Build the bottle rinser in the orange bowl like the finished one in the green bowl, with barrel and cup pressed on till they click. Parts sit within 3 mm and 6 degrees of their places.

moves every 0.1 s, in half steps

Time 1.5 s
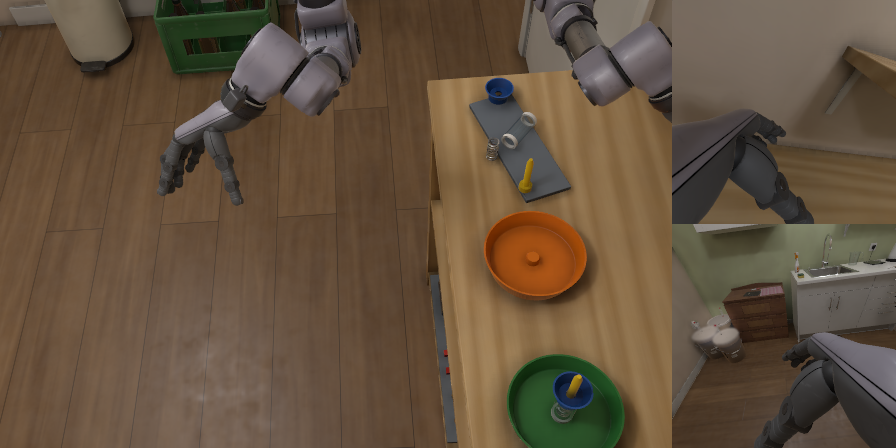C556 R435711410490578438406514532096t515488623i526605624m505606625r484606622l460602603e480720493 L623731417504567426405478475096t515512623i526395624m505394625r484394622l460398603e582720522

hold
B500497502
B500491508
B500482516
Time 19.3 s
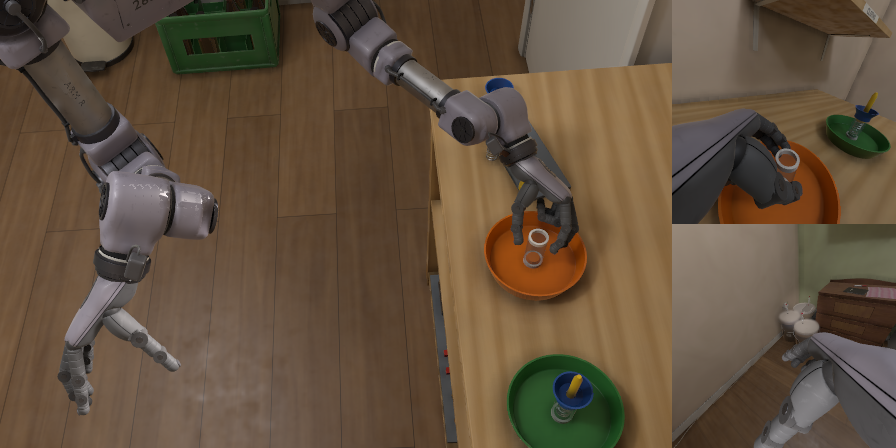C556 R419711338532578446407514466096t515488623i526605624m505606625r484606622l460602603e401720431 L563765417479571432405503532043t516482625i523424626m505425625r489460566l473462559e487720509

L501454525502498499500t499498500i500503500m500502500
L498440546506496498500t500496499i500503499
L493436564510492497500t501482496i499510498m500509498r500500498l500500499
L484446583513488494500t500498500i500501500m500502500r500501500l500500501
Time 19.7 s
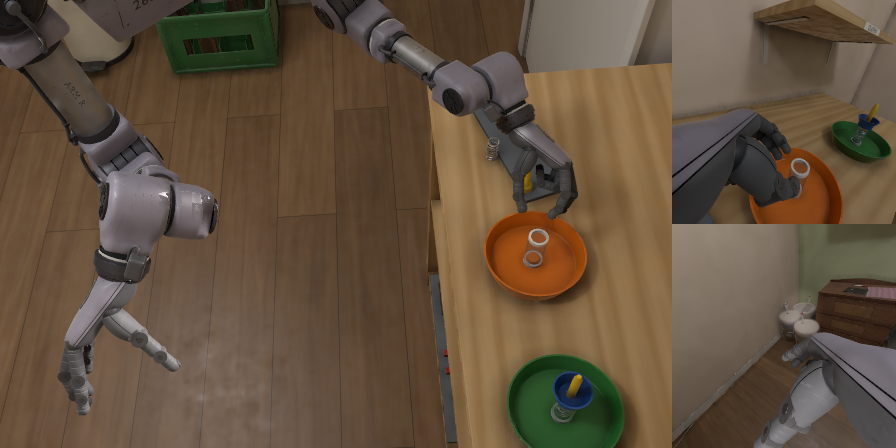C556 R419711338532578446407514466096t515488623i526605624m505606625r484606622l460602603e401720431 L562753428484574435404503528027t516472623i522431624m505430624r489460565l473462559e486719519

L477456596517484493500t500489498i500506499m500506498r500500499l500500499
L471470604519482495500t499508502i500496501m500497501r500500501l500500501
L472480606520478497500
L473494605520474498500
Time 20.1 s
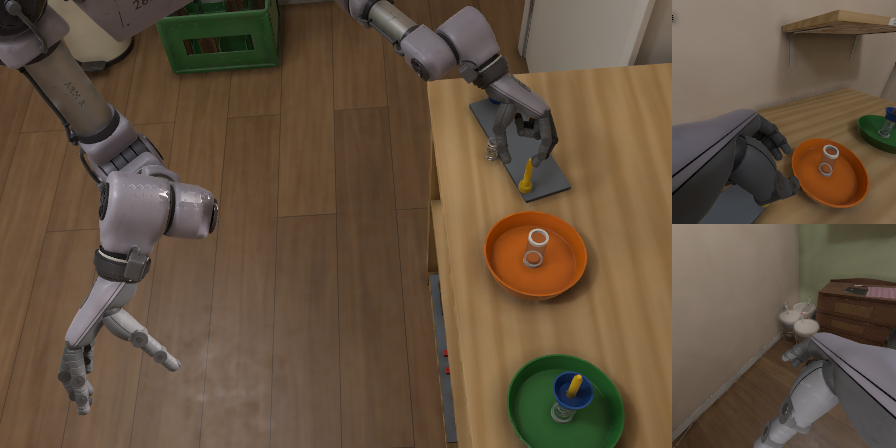C556 R419711338532578446407514466096t515488623i526605624m505606625r484606622l460602603e401720431 L557747450495583444401504515034t515477624i523428625m505428625r489460566l473462560e480714538

L475506603520468498500
L476518598518466499500
L477530588517464501500
L482534582515464502500
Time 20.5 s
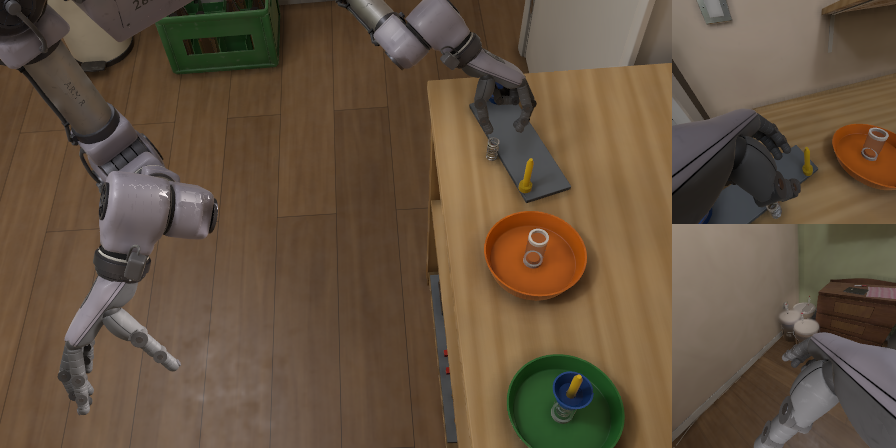C556 R419711338532578446407514466096t515488623i526605624m505606625r484606622l460602603e401720431 L554751468506589455400504494036t515479625i523428626m505428625r489460566l473462560e472708550

L482534576513466503500
L484530563511472503500
L489522543509480502500
L496512522506490500500
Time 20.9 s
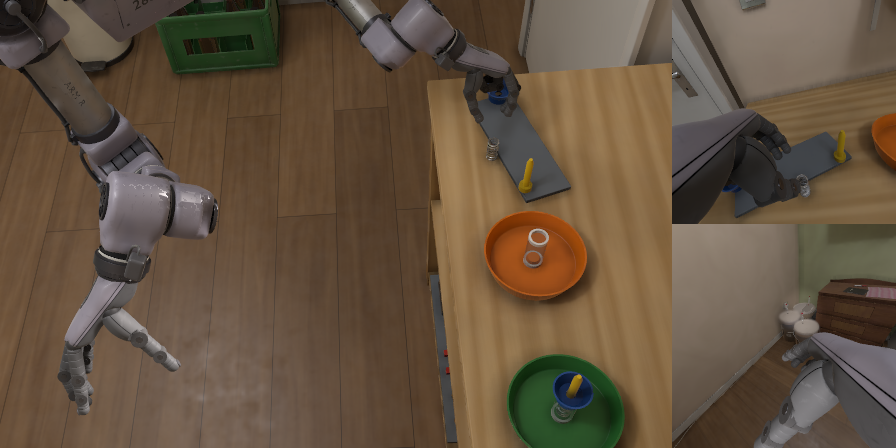C556 R419711338532578446407514466096t515488623i526605624m505606625r484606622l460602603e401720431 L551757482514592464404504473036t515479625i523428626m505428625r489460566l473462560e466706554

L498504509
hold
hold
L504524491
L506546484
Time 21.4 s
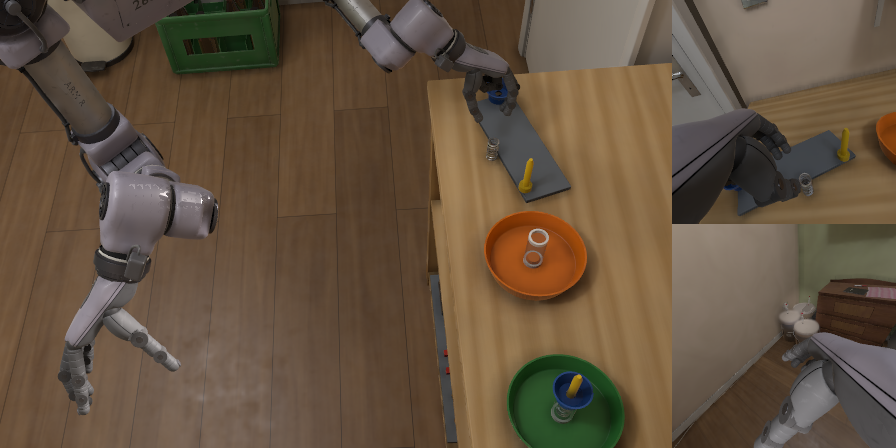C556 R419711338532578446407514466096t515488623i526605624m505606625r484606622l460602603e401720431 L551759483514593466404504473036t515479625i523428626m505428625r489460566l473462560e465707552

L506560477
L505560480t500496500i500502500m500502500
L504554484t500493500i499506500m500505500
L504540491498498501500t500490500i499509500m500509500
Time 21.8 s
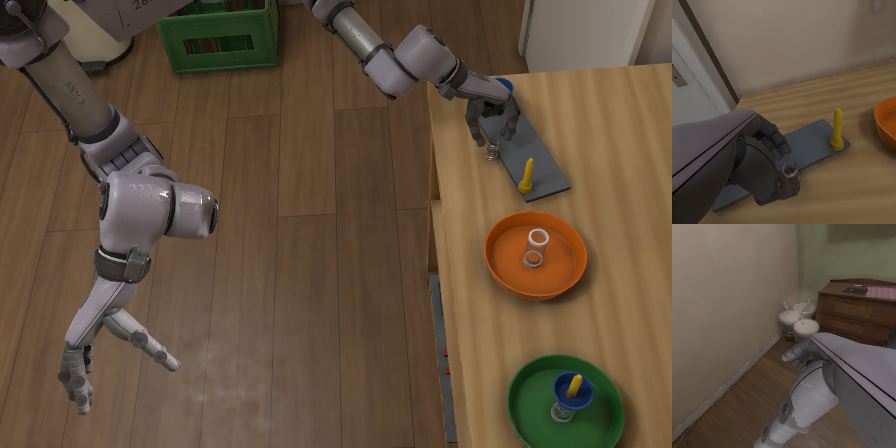C556 R419711337531578446407514466096t515488623i526605624m505606625r484606622l460602603e401720431 L552771478514593465404504473031t515476625i523430626m505430625r489460566l473462560e463712543

L501524498t500494500i499511500m500510500
L500508500500500500500t500495500i499506500m500505500
Lt500495500i500505500m500505500
Lt501492498i500503499m500502499r500500499l500500499
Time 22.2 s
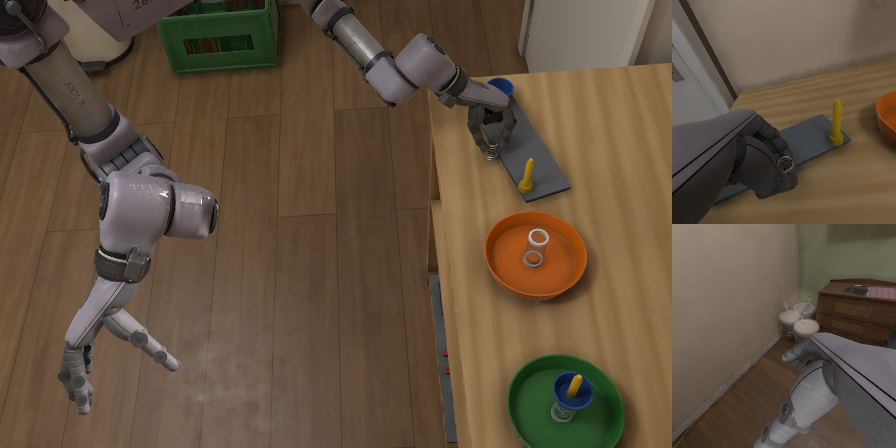C556 R419711338532578446407514466096t515488623i526605624m505606625r484606622l460602603e401720431 L552774478514593465404504472017t515470625i522438626m505438626r489460566l473462560e463712542

Lt502485495i499507497m500506497r500500497l500500497
Lt502480492i499510496m500508495
Lm500509495r500500497l500500497
L502498499t502481493i499511496m500510496r500500497l500500498
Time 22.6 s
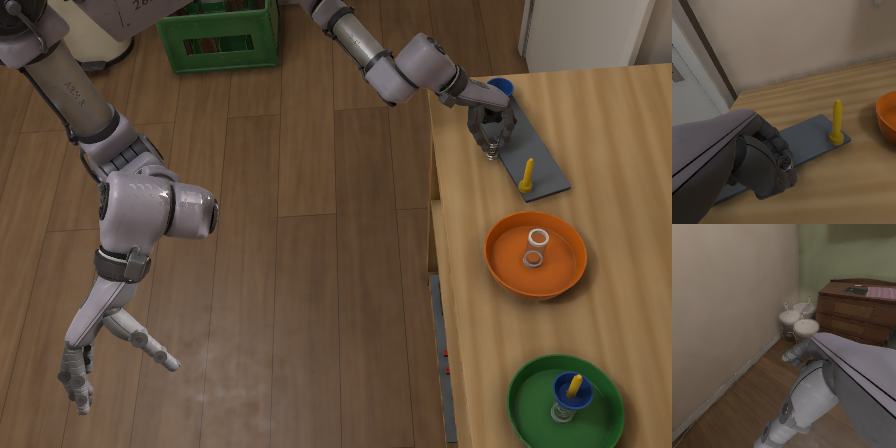C556 R419711338532578446407514466096t515488623i526605624m505606625r484606622l460602603e401720431 L552774478514593465404504472014t515467624i522439625m505438625r489460563l473462557e463712542

Ll500500498
Lr500500497l500500498
hold
Li499511497r500499497l500499498
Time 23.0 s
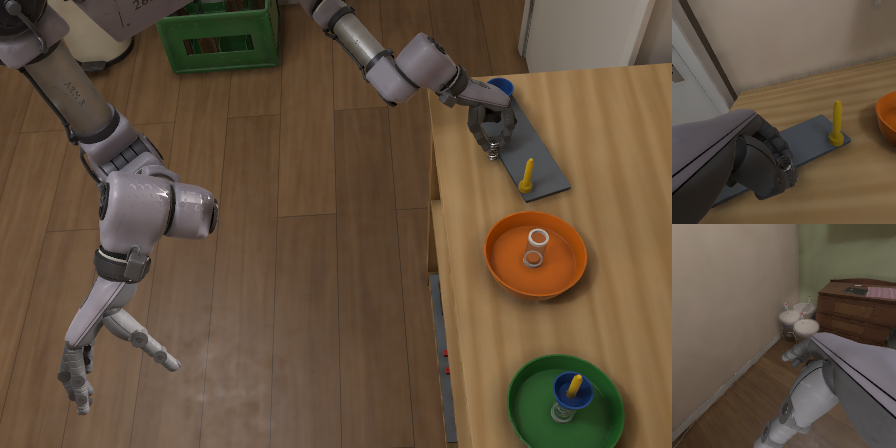C556 R419711338532578446407514466096t515488623i526605624m505606625r484606622l460602603e401720431 L552774478514593465404504472013t515467624i522439625m505438625r489460559l473462554e463712542

hold
hold
L500486500r500499498l500499498
L500462500
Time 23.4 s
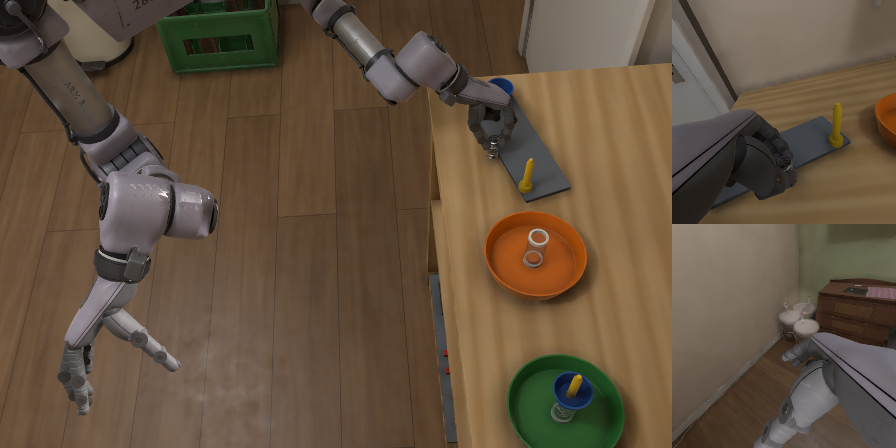C556 R419711338531578446407514466096t515488623i526605624m505606625r484606622l460602603e401720431 L552772478514593465404504472013t515467624i522439626m505438625r488458556l472461552e463712542

L500448500
L500450500
L500464500
L500482500
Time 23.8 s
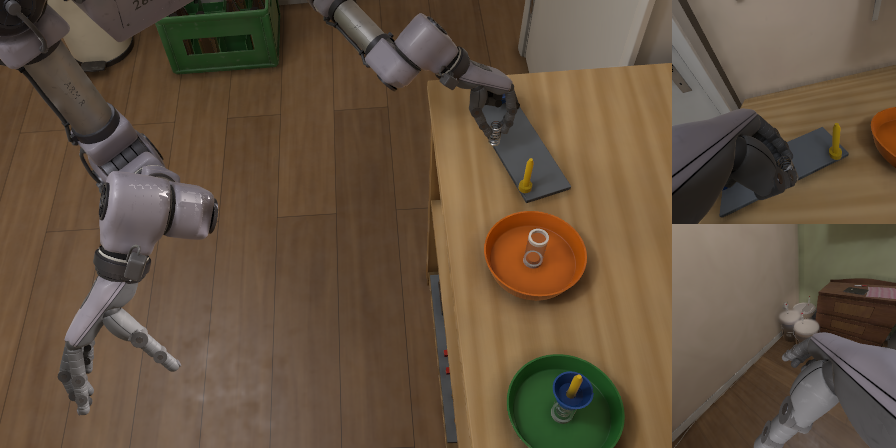C556 R419711338532578446407514466096t515488623i526605624m505606625r484606622l460602603e401720431 L552762478514593465404504472013t515467624i522439626m505438625r488458556l472461551e464711546

hold
hold
L500500500
L501498496
L506490476500508500500
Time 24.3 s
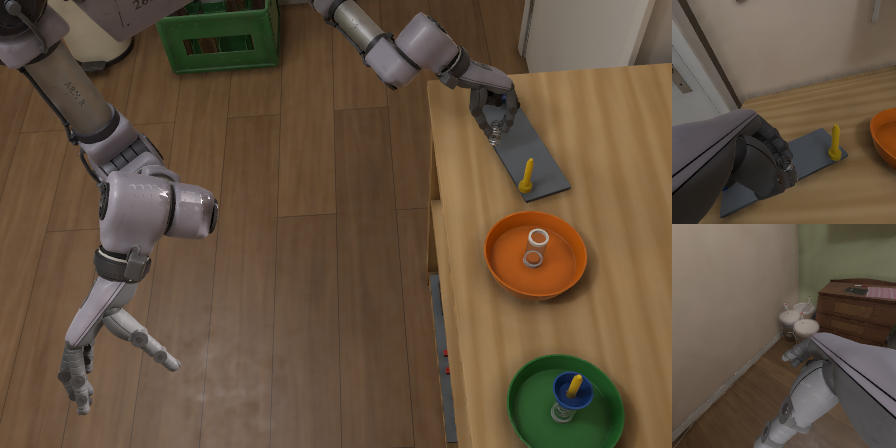C556 R419711338532578446407514466096t515488623i526605624m505606625r484606622l460602603e401720431 L552762478514593465404504472013t515467624i522439626m505438625r488458556l472461551e464711545

L511480449499518498500
L516470423498526499500
L518466408498530499500
L519464399499534498500
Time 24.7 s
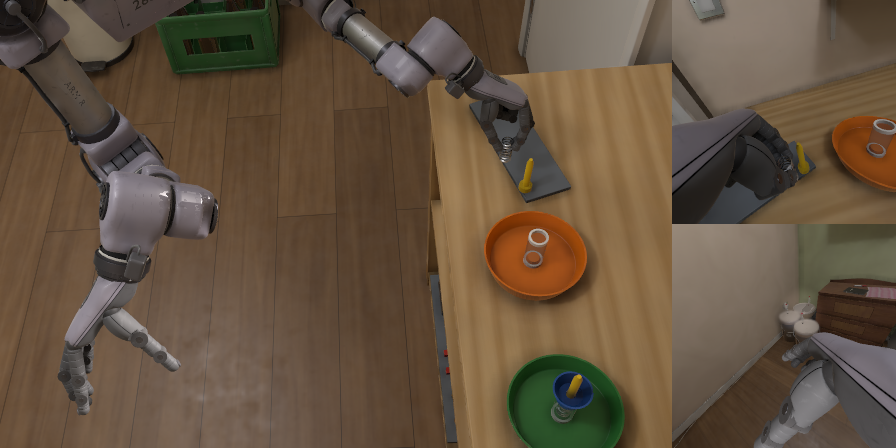C556 R419711338531578446407514466096t515488623i526605624m505606625r484606622l460602603e401720431 L555756460507592462400505492013t515467624i522439626m505438625r488458556l472461551e467716535

L521466397499536498500
L521468397501538498500
L520474401503538497500
L520478401503540497500
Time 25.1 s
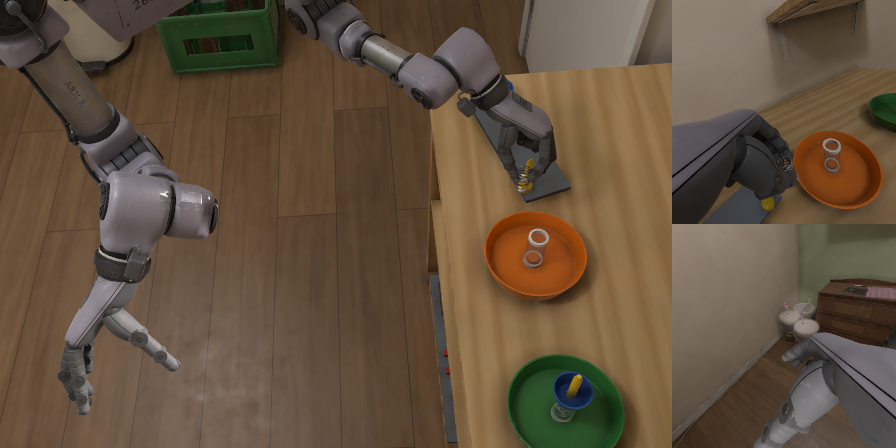C556 R419711338531578446407513466096t515488623i526605624m505606625r484606622l460602603e401720431 L559750439499593463402506519013t515467624i522439626m505438625r488458556l472461551e474720517

L520484403503540497500
L520486407503538497500
L516490417503534497500
L510506441503524497500
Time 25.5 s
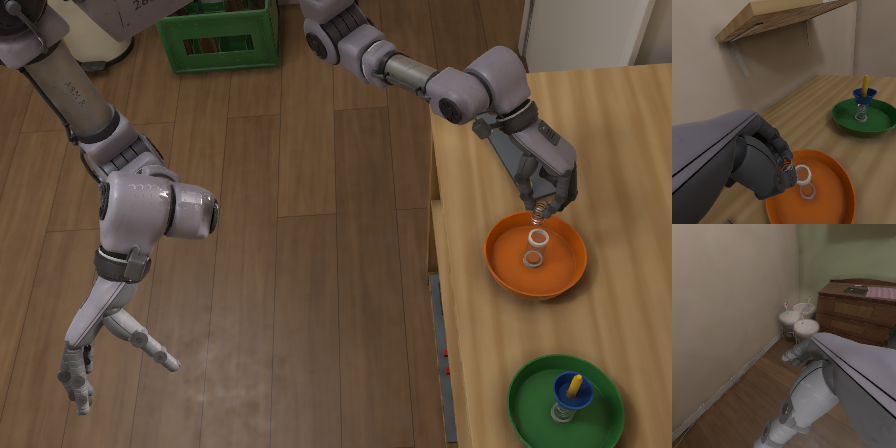C556 R419711338531578446407514466096t515488623i526605624m505606625r484606622l460602603e401720431 L562748420492594467410508544013t515467624i522439626m505438625r488458556l472461551e483721501

L506518463502516499500
L503518487
hold
hold
Lt501482494i499511496m500510496r500499500l500499499
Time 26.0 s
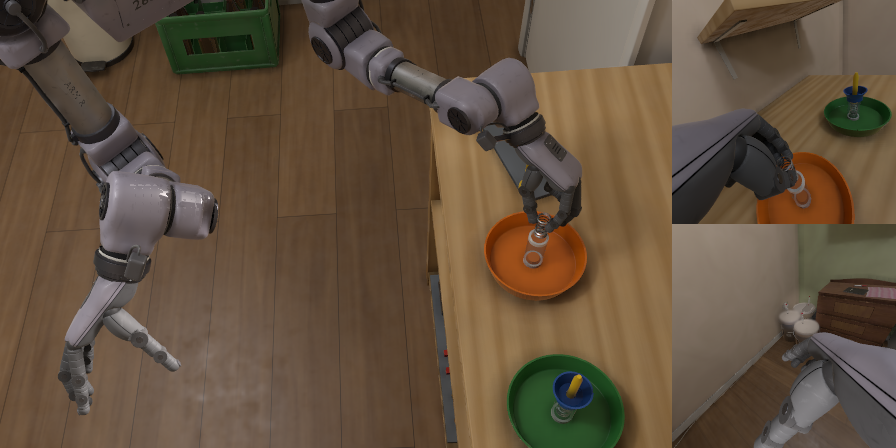C556 R419711338532578446407514466096t515488623i526605624m505606625r484606622l460602603e401720431 L563750417490594467413507548013t515467624i522439626m505438625r488458556l472461551e485720497

L500500500
L498508499
L497518497502500499500
L498526499
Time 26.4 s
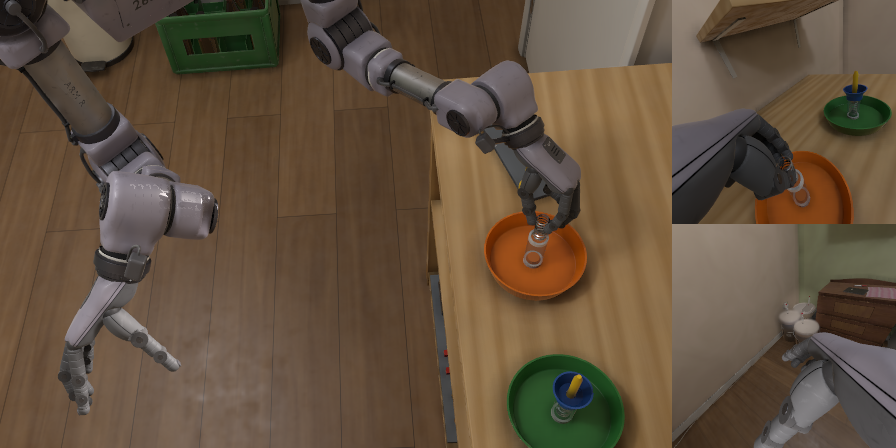C556 R419711338532578446407514466096t515488623i526605624m505606625r484606622l460602603e401720431 L562752417490594468412507548014t514468624i522440625m505439625r488457556l472460550e484720497

L500528500t502486496i499508497m500508497
L501528502t501495499i500503499m500503499
L500522500t500501500i500499500m500499500
L500514500
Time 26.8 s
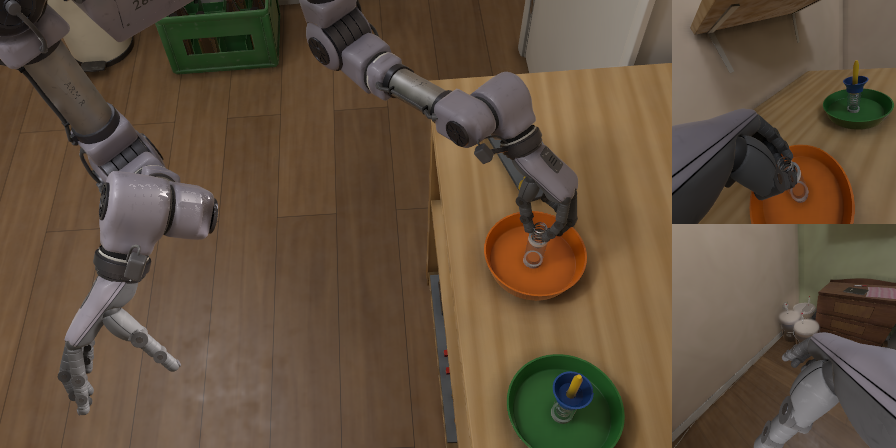C556 R419711338531578446407514466096t515488623i526605624m505606625r484606622l460602603e401720431 L562758417490594468413507548016t514469624i522439625m505438625r488457556l472460550e484720497

Li500499500m500499500
Lt500500499i500499500m500499500
Lt500502500i500497500m500497500
Lt500507500i501491500m500493500r500501503l500501503
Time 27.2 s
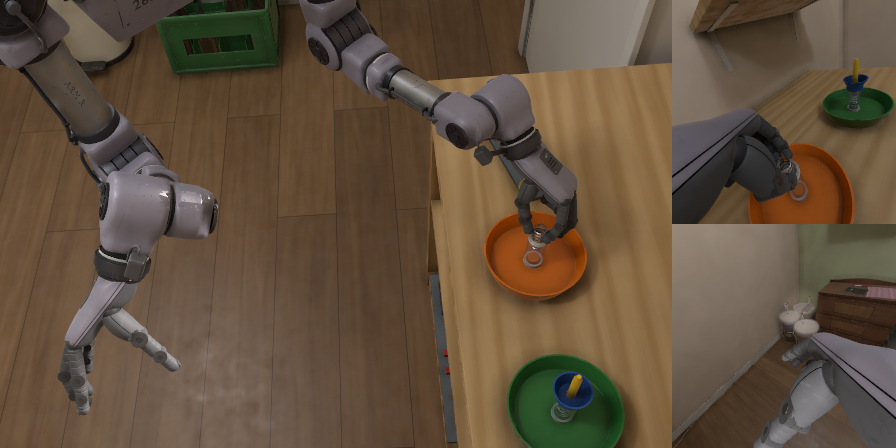C556 R419711338532578446407514466096t515488623i526605624m505606625r484606622l460602603e401720431 L562758417490594468413507548019t514470624i522437626m505436625r488457556l472460550e484720497

Lt501507500i501492500r500501505l501502505
Lt501504500i500495500m500496500r500501505l501502506
Lm500499500r500501505l500501505
L501494502r500501505l500501504
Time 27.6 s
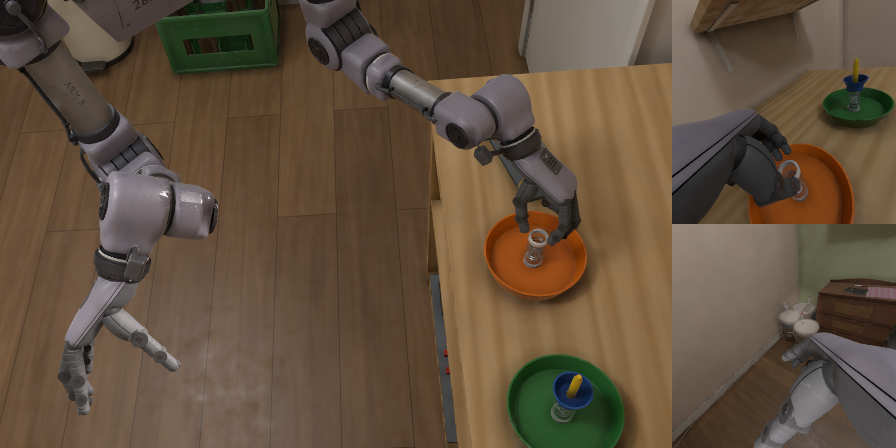C556 R419711338532578446407514466096t515488623i526605624m505606625r484606622l460602603e401720431 L562758417490594468412507548032t515476624i523430626m505430625r488459561l473462557e484720497

L500474508500498500500r500501504
L503456524498496501500t500498500i500503500m500502500r500501503
L506454550496488501500t500497500i500502500
L509464576497480503500t501491499i500505499m500505499r500500499l500500499
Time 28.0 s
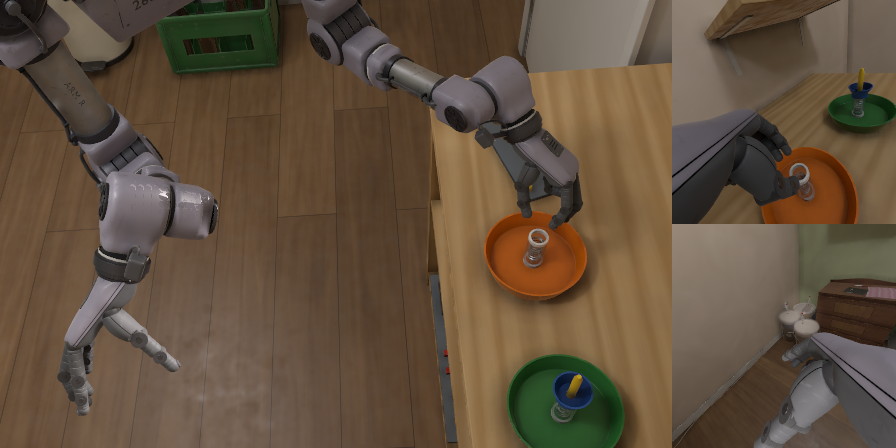C556 R419711337532578446407514466096t515488623i526605624m505606625r484606622l460602603e401720431 L563751422491594466411508544028t515475624i522432626m505431625r489460566l473463559e484720502

L508482593495474504500t500501500i500501500m500501500r500500501l500500501
L507496600495470504500t500494499i500504499m500504499r500500499l500499500
L505504605495466504500t499503500i500499500m500499500r500500501l500500501
L500506598495466504500
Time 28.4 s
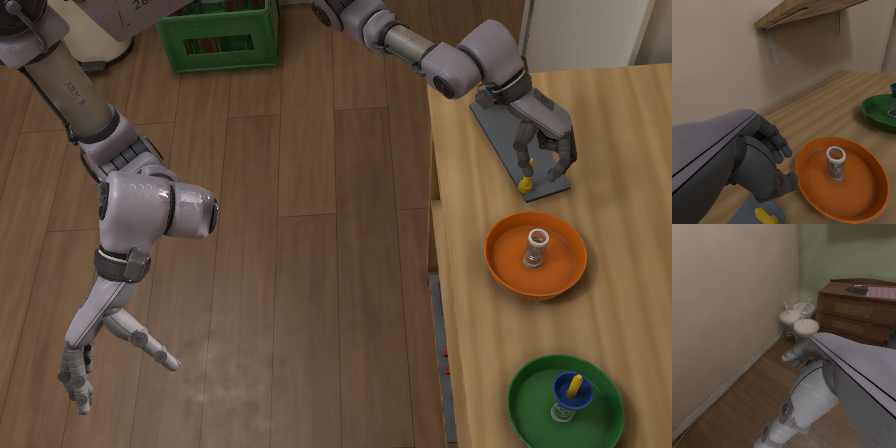C556 R419711338532578446407514466096t515488623i526605624m505606625r484606622l460602603e401720431 L565749443497592462403506524021t515470623i522435625m505435625r489460566l473462559e484718523

L499506592495466504500t500503501
L496508582495468504500
L496506561494476502500
L496504538496484501500
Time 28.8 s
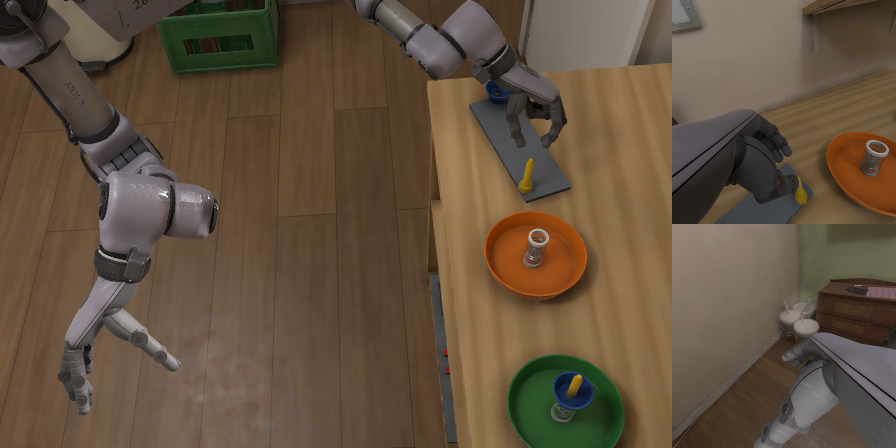C556 R419711338532578446407514466096t515488623i526605624m505606625r484606622l460602603e401720431 L565750460503591458400505502026t515473624i522433625m505433625r489460566l473463560e483713541

L499502519499490502500
hold
L500500500500500500500
hold
hold
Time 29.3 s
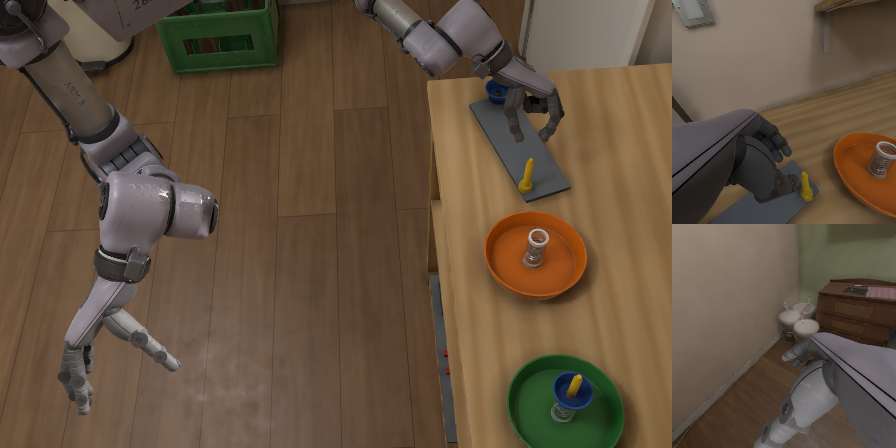C556 R419711338532578446407514466096t515488623i526605624m505606625r484606622l460602603e401720431 L565750462504590457400504498025t515473624i522433625m505433625r489460566l473463560e482712543

L499524490
L501546481
L499560475
L502560477t500497500m500501500
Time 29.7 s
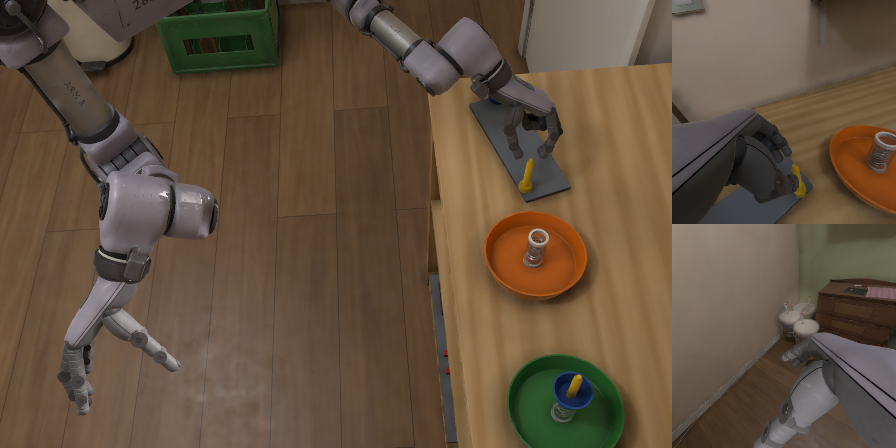C556 R419711338531578446407514466096t515488623i526605624m505606625r484606622l460602603e401720431 L565760458504590458400504498025t515473624i522433625m505433625r489460566l473463560e479715536

L500556484t500494500i500504500m500504500
L499542490
L501524496t500495500i500504500m500504500
Lt500496500i500504500m500504500
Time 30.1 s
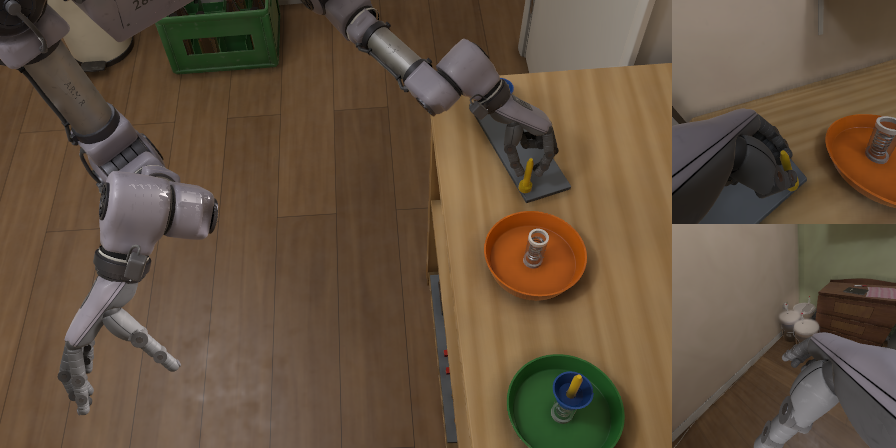C556 R419711338531578446407514466096t515488623i526605624m505606625r484606622l460602603e401720431 L565767456504590457400504498015t515467624i522437625m505437625r489460566l473463560e477717531

Lt500496500i500504500m500504500
Lt500496500i500504500m500504500
Lt500495500i500504500m500504500
Lt500495500i500504500m500505500
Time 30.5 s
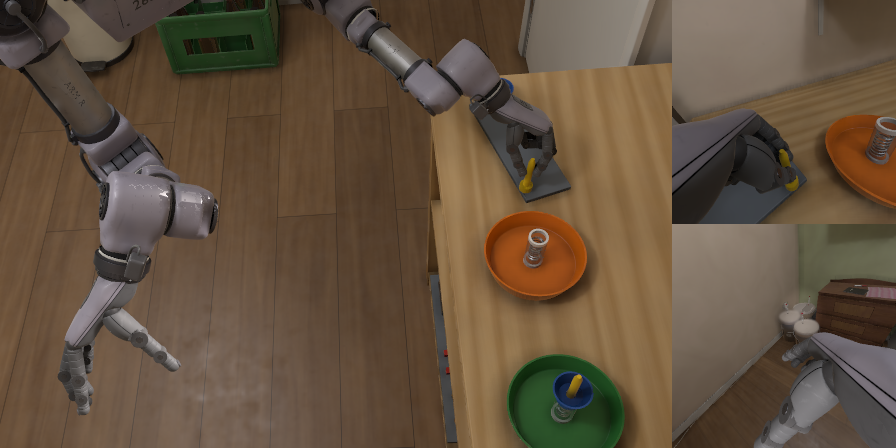C556 R419711338532578446407514466096t515488623i526605624m505606625r484606622l460602603e401720431 L565767456504590457400504498007t515463625i521441625m505441625r489460566l473463560e477717530

Lt500500499i500503500m500499500
Lt501492497i500503499m500503498r500500499l500500499
L498482501t502482493i499507497m500507496r500500497l500500498
L500458500t502479492i499508496m500509496l500500497
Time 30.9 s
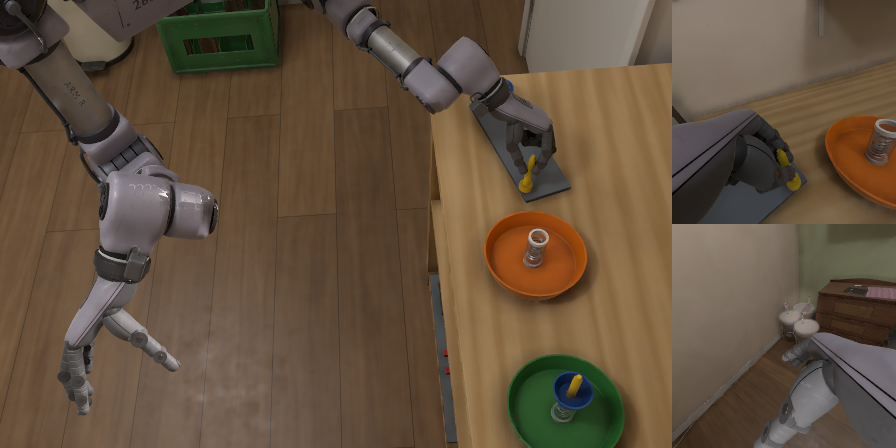C556 R419711338531578446407514466096t515488623i526605624m505606625r484606622l460602603e401720431 L565765456504590457400504498004t515461624i521443625m505442625r489460564l473463558e477717531

L500446500t501484494i499507497m500508497r500500497
L500448500r500500497l500500498
L500466500i499508497m500509496l500500498
Lr500500497l500500498
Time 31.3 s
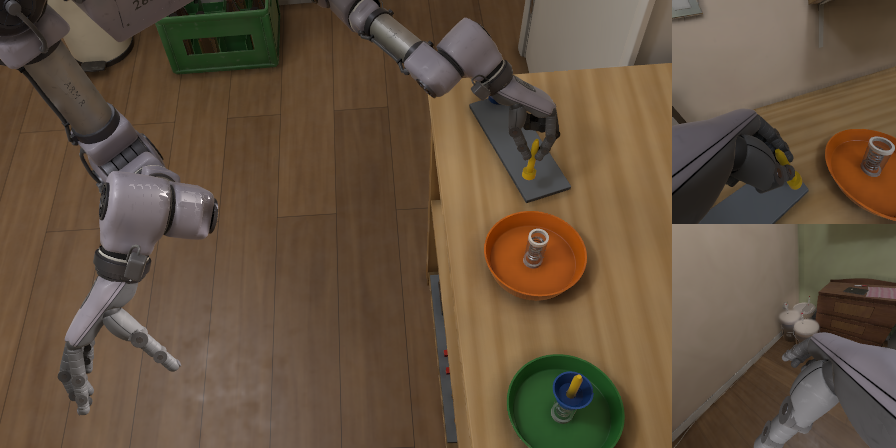C556 R419711338532578446407514466096t515488623i526605624m505606625r484606622l460602603e401720431 L565756456504590458400504498003t515461624i521443625m505442625r489460561l473463555e479716534

L500498500t502484494r500500497l500500498
Ll500499498
Lt502483493i499509497r500499497l500499498
L499494482502506499500t502482493m500510495l500499498
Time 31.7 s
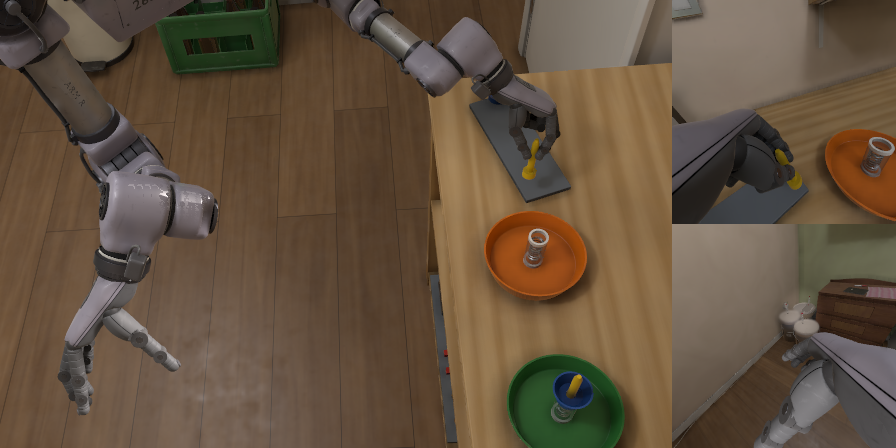C556 R419711338532578446407514466096t515488623i526605624m505606625r484606622l460602603e401720431 L565756456504591458400504498003t515460624i521443625m505442625r488459557l473462553e479716534

L498486457505516496500l500499498
L497476430507526496500r500499499
L495470414509532493500t502481492l500499499
L494466404509536493500i499510496m500511495r500498499l500499499
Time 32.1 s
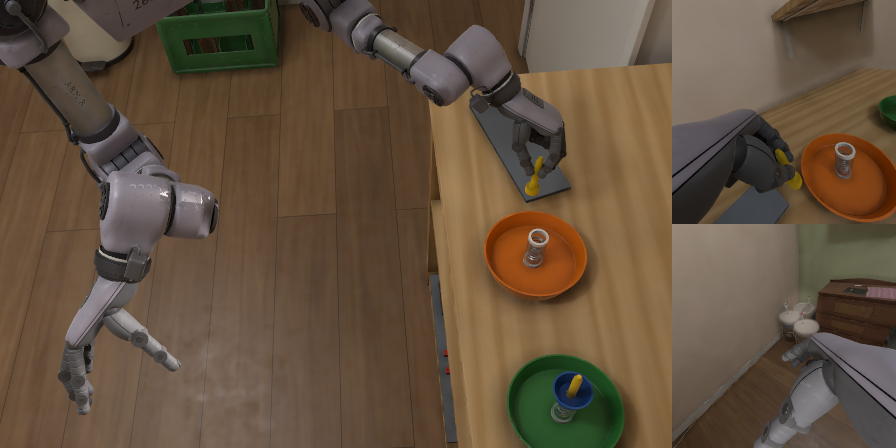C556 R419711338531578446407514466096t515488623i526605624m505606625r484606622l460602603e401720431 L564751441500593462402507518003t515460624i521443625m505442625r488458556l472461551e479719521

L495466402509536493500t502480492
L496466404509536493500
L494466406509536493500m500511494
L494484427507528494500t503479491m500512494
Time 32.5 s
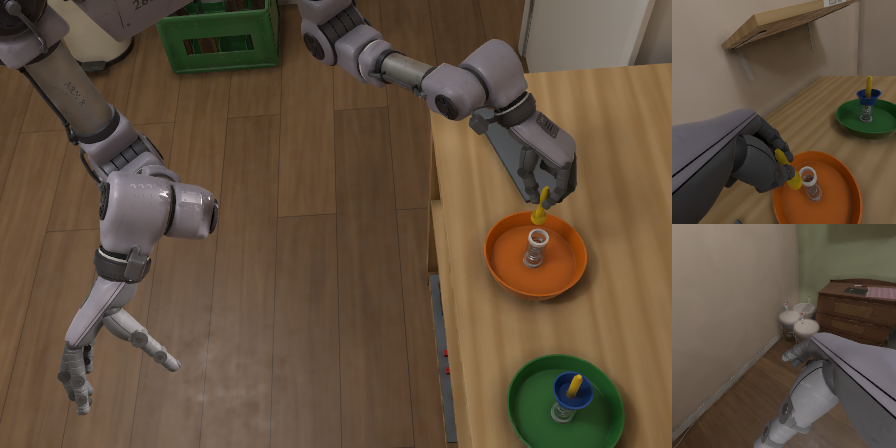C556 R419711337531578445407513466096t515488623i526605624m505606625r484606622l460602603e401720431 L562744422496595469410510543003t515460624i521443625m505442625r488457555l472460551e482721501

L497506453505518496500i499511496
L498514478
L500508492
hold
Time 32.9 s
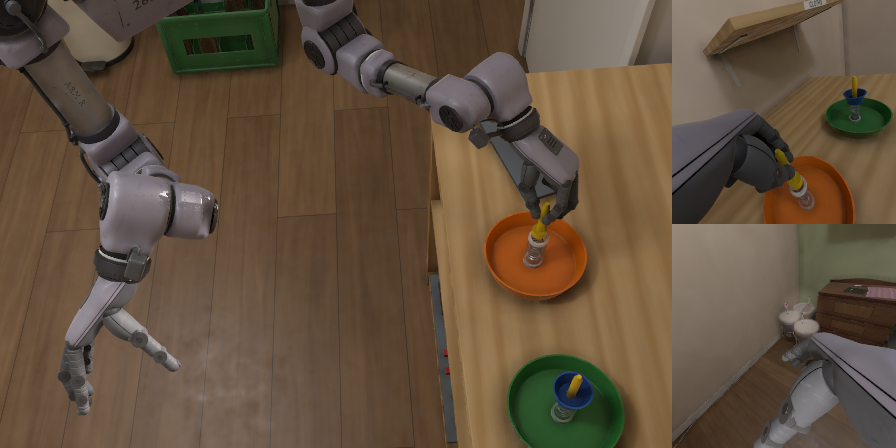C556 R419711338531578446407514466096t515488623i526605624m505606625r484606622l460602603e401720431 L562746417495595471413510548003t515460624i521443625m505442625r488457555l472460551e482720494

hold
L500506500498500499500
L501512502497502497500
L501516502
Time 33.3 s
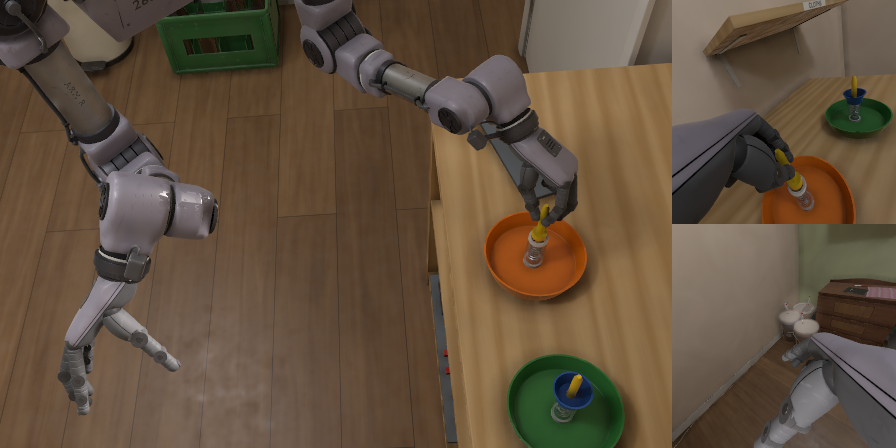C556 R419711338532578446407514466096t515488623i526605624m505606625r484606622l460602603e401720431 L562747417496595470413512548003t515460624i521443625m505442625r488457555l472460551e482720495

L501516502
L500516500
L498514501
hold
